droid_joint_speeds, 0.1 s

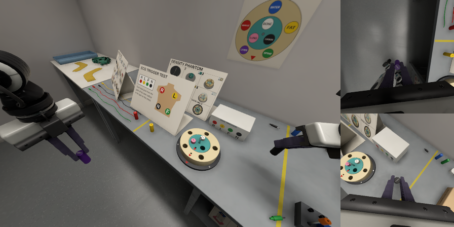R joints 124 99 -108 141 -102 86 -131, 373 -381 184, 46 -6 -88, -13 -99 0, 20. L joints 128 69 -117 127 -73 90 -67, 345 290 180, -1 0 -100, 85 -53 -1, 20. Torso joints 396. Base. Head 0 41. Camera 156 0 513, 75 0 -66, 0 -100 0

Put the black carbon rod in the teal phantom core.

[0.00, 0.00, 0.00, 0.00, 0.00, 0.00, 0.00, 0.93, 0.00, 0.00, 0.00, 0.00, 0.00, 0.00, 0.00, 0.93, 0.000, 0.124, -0.002, -0.23, 0.00, 0.00]
